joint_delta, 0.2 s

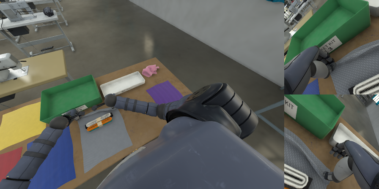R joints 20 13 -41 93 -7 -76 53, 535 -87 35, 0 0 -100, 99 -17 0, 56, tips 15 11 124, 21 83 125, 4 82 125, -12 83 122, -28 85 109. L joints 39 32 -64 85 24 -52 46, 584 147 27, 0 0 -100, -98 18 0, 0, tips 14 -52 119, 22 -55 125, 4 -53 124, -12 -51 121, -27 -53 109. Torso joints 800. Base. Head -40 56. Camera 105 -45 699, 43 -36 -83, -64 -77 0

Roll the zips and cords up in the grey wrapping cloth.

R501499500500501498499499t500500500i500500500m500500500r500500500l500500500 L500502500503501500500500t503487493i498513494m501505497r500501500l500501500
